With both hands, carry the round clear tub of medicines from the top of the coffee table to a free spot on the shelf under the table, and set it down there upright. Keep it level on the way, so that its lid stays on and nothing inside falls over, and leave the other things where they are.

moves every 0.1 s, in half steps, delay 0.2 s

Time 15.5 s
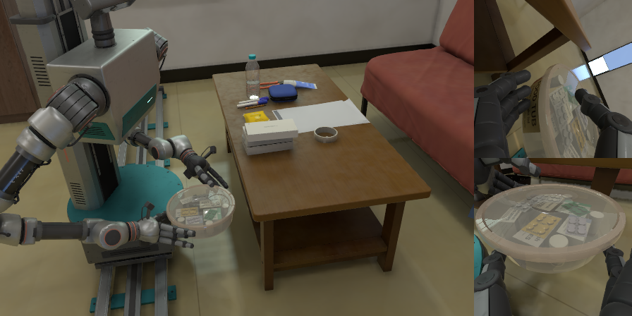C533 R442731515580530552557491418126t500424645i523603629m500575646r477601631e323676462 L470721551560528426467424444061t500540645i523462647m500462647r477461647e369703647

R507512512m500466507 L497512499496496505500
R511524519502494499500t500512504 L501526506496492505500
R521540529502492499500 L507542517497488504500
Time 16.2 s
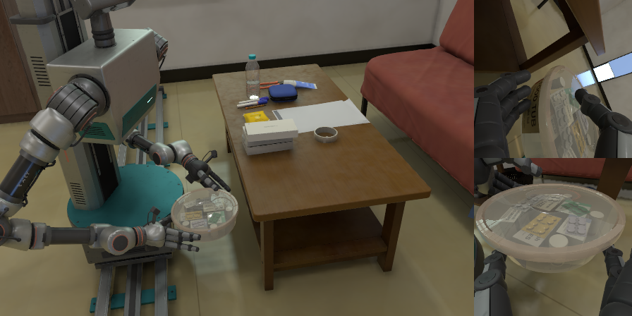C533 R446741521577530556560492421126t500424645i523603629m500575646r477601630e332686465 L474731557568530433475424440061t500540645i523462647m500462647r477462646e364701641

R565544555500488500500 L550546543498482505500
R568538556500490500500 L555540545498482505500
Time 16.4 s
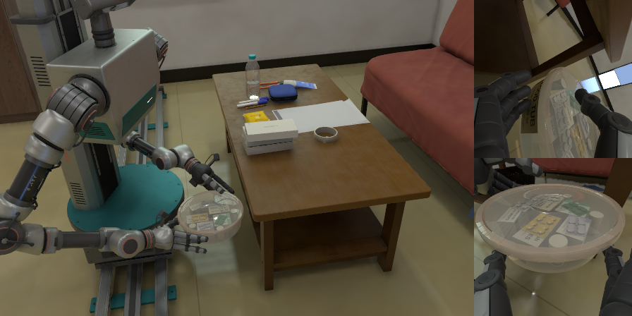C533 R452748526576530558562492422126t500424645i523603629m500575646r477601630e340693466 L479738563572531438479424438061t500540645i523462647m500462647r477462646e365702638

R572532558500492500500t500511504 L560534544498484505500
R575526559500492500500 L561526546498486505500
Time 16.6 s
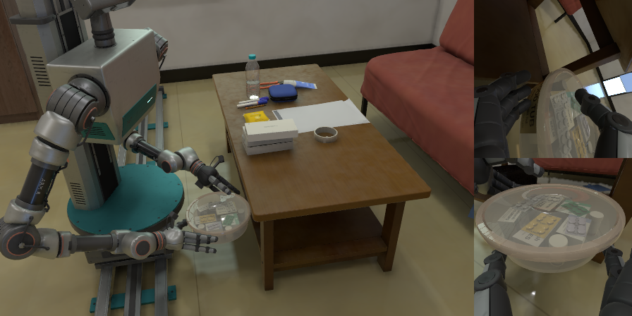C533 R459753531574530560565492424126t500424645i523603629m500575646r477601630e348698468 L485743568576533443484425436061t500540645i523462647m500462647r477462646e368703636

R576520561500490500500m500465507 L561522548498486505500
R573516564500490500500m500465506 L561520551496484505500r500519497e536516494
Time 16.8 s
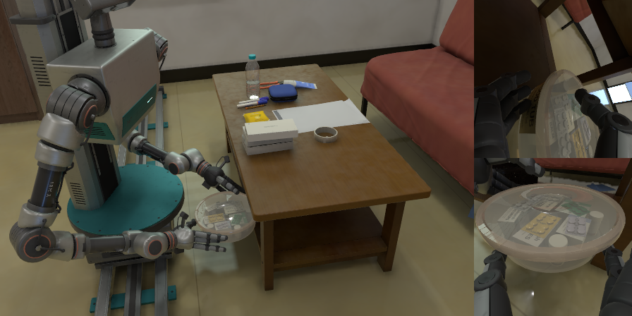C533 R466756536573530561566492425126t500424645i523603629m500574647r477601630e357703470 L492746574578534448488425435061t500540645i523462647m500462647r477463646e372705636

R571514568500492500500 L558518554496482505500e535514492
R565512574500490500500 L552516560498482505500
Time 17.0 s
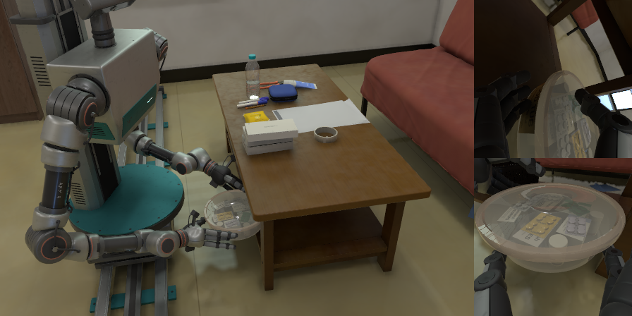C533 R474759542572530563568492427126t500424645i523603629m500574647r477601630e366706473 L499748580580535452493426434061t500540645i523462647m500462647r477463646e376707636

R562510578500490500500t500511504 L549514562498480505500r500518497
R565508574500490500500 L551512558498482505500
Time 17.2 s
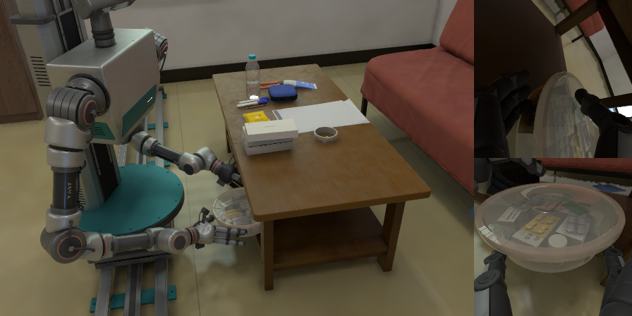C533 R481761548571530564569492428126t500424645i523603629m500574646r477601630e374709476 L505750587583536457498426433061t500540645i523462647m500462647r477463646e379708635

R571506568500490500500m500467506 L559508552496484505500
R580504556500492500500 L571508540496486505500
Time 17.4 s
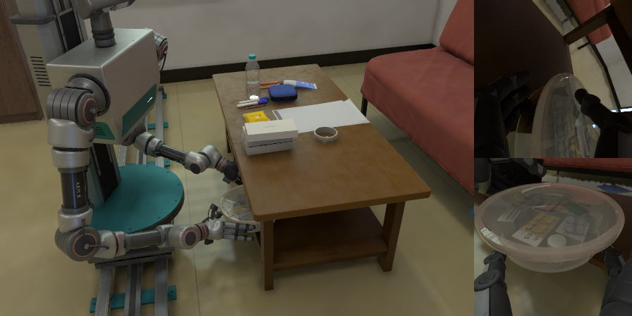C533 R488762555569530566571492430126t500424645i523603629m500573647r477601630e382711480 L511752595585537463503426432061t500540645i523462647m500462647r477463646e382710634

R585502544 L577508527497490504500r500517498
R587506536499494498500 L581510517497494502500
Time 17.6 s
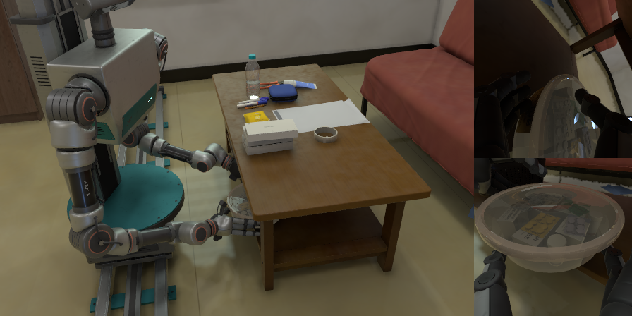C533 R495763561567530568572492431126t500424645i523603629m500573647r477601630e392712484 L518753602587538468507426433061t500540645i523462647m500462647r477463646e388712633

R584510531m500468507 L579512510r500516498
R568514523t500510504e576490542 L565516505
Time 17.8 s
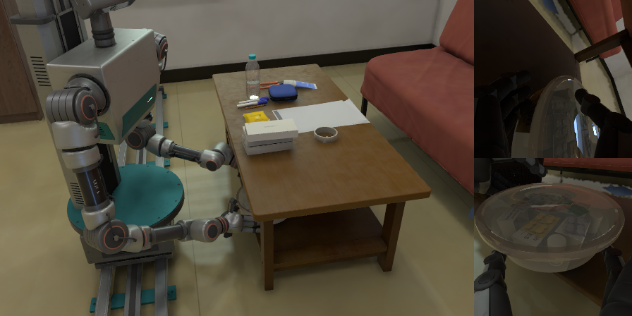C533 R505764564567530568573492432126t500424645i523603629m500573647r477601630e401711488 L527754605587539470509427432061t500540645i523462647m500462647r477463647e397714633

R552516519e558492538 L547518499497498502500
R532514516e542492529 L530518497
